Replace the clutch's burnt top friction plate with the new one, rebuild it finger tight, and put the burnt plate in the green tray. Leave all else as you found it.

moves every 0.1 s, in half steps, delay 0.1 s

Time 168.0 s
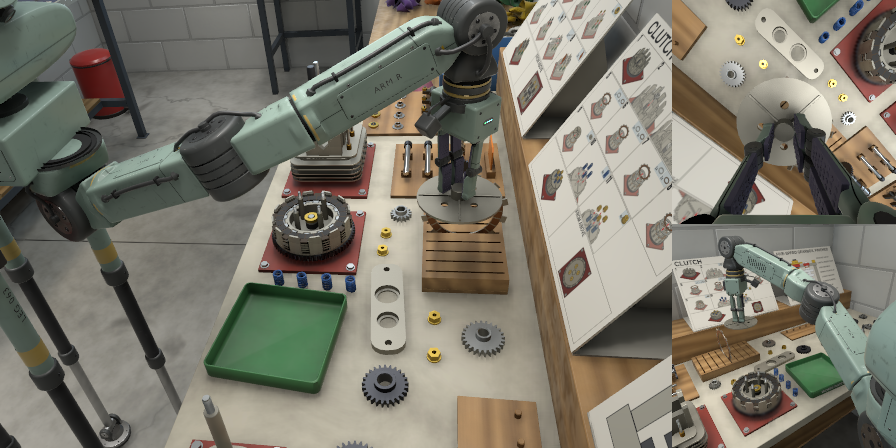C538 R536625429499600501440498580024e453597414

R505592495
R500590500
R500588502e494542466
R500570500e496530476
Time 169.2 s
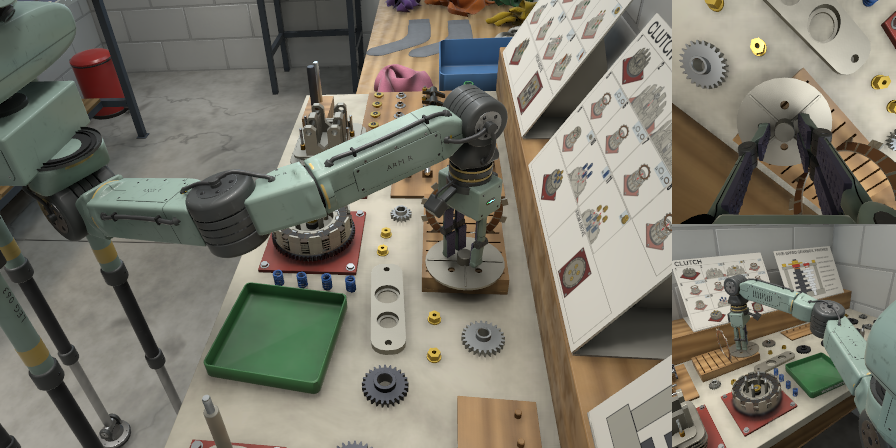C538 R538656427500600500440500580034e452612403

R500484500
R496466501500502500500
R472452505500510500500
R446452511500518500500e466470463
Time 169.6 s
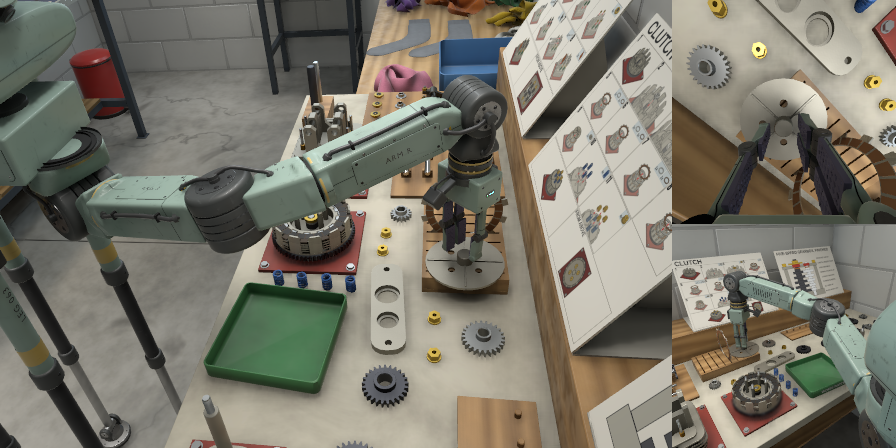C538 R537652428500600500441500581034e452610403

R420462517501526502500e450472444
R402474523503532503500e442478436
R393482525503536503500e435480437
R391484524503538503500e436482443
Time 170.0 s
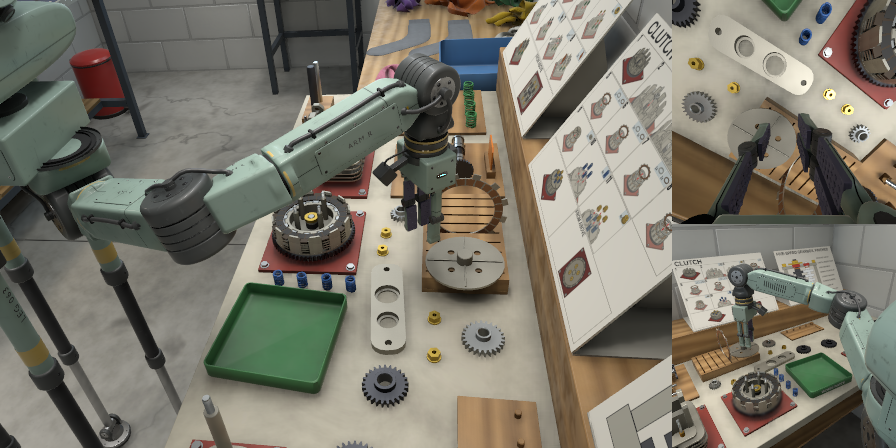C538 R519644432500600501459499591034e442604392

R391484524505536503500e436482449
R390484526505536503500e435480455
R391482524505536503500e435480461
R393482525505536503500e434478467
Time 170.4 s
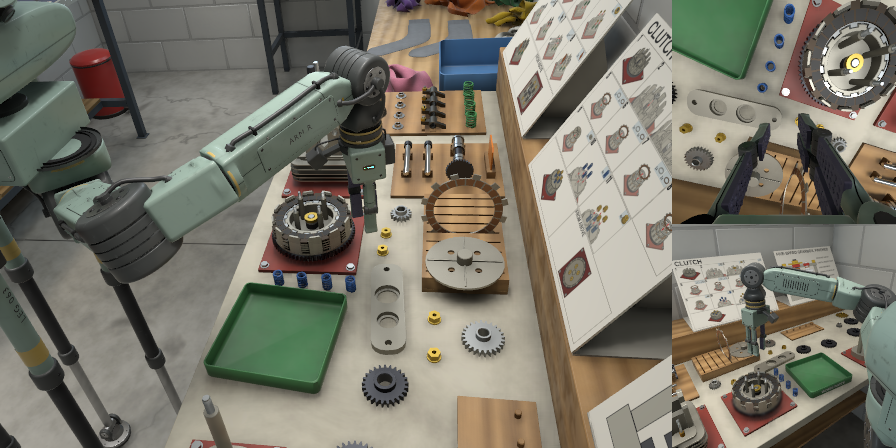C538 R493640438501600504488496599034e424599379

R393484525505536503500e431476471
R395492525503536503500e433478473
R425524519503526503500e454496478
R458558510503514503500
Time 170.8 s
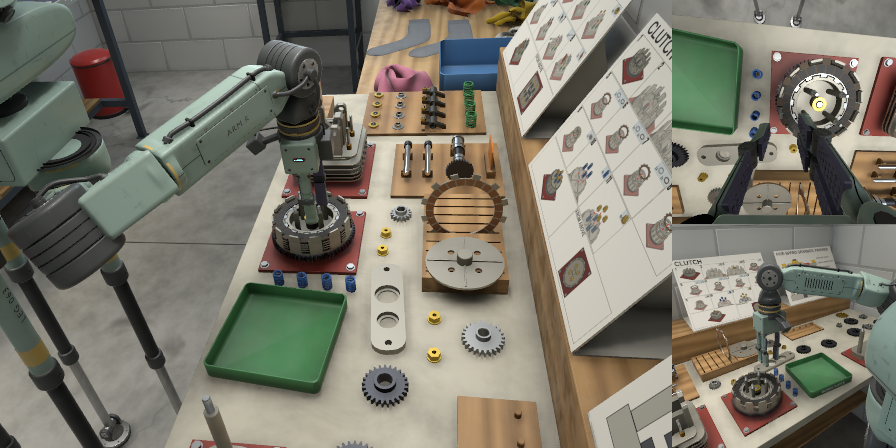C538 R474638442502600506510494599034e413595374

R483566504501506502500
R494554500
R498538501
R500526500
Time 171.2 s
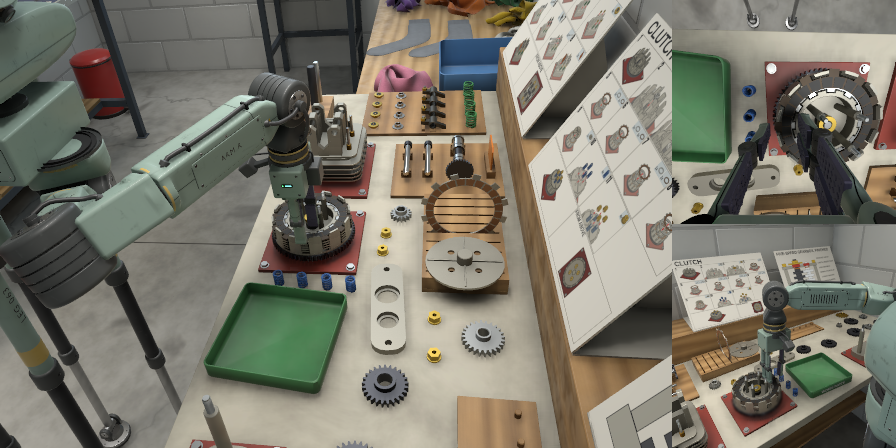C538 R470651443501600507514493599034e411599371

R500514500
hold
hold
R500504500
R500504502500500500490
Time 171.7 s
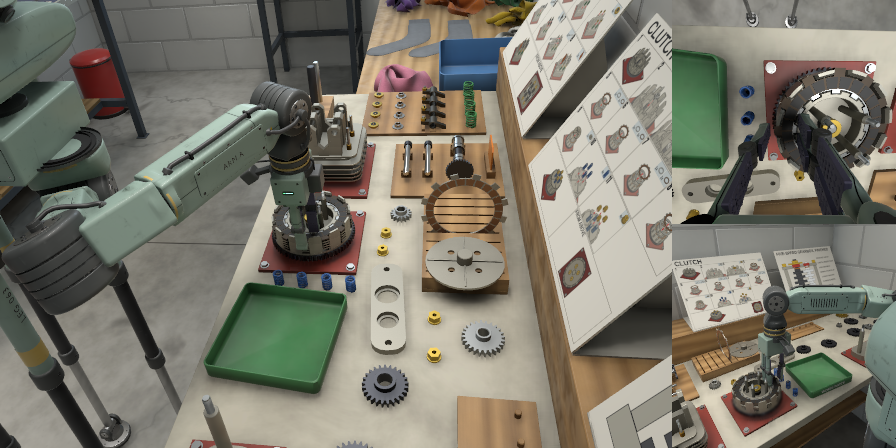C538 R470653443501600507514493599034e411601370

hold
hold
hold
hold
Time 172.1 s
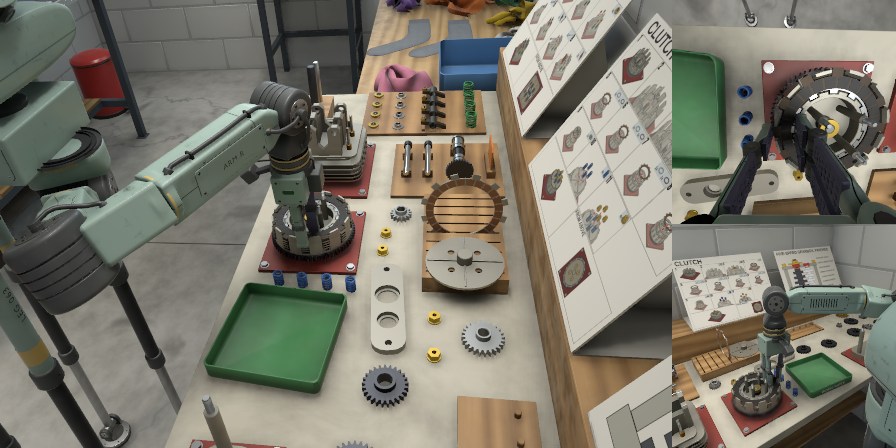C538 R470653443501600507514492599027e411601370

R500498498
R500488498
R500480498
R500474500e495482505
